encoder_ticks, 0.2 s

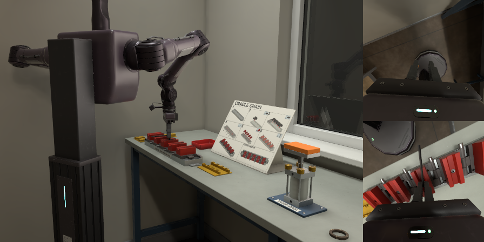R joints 103 10 -130 92 -51 12 -139, 469 -45 96, -1 0 -100, 76 65 0, 4. L joints 80 97 -96 132 -77 -10 -21, 285 370 141, 0 0 -100, 57 -82 0, 26. Torso joints 791. Base. Camera -977 -970 471, 85 50 -17, 51 -86 0
3225,2156,566,3094,1464,2190,471,4,2955,3150,954,3549,1171,1934,1805,26,791,0,0,2048

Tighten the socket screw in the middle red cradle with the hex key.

3221,2156,563,3091,1467,2186,470,0,2955,3148,955,3548,1170,1934,1806,26,791,0,0,2048
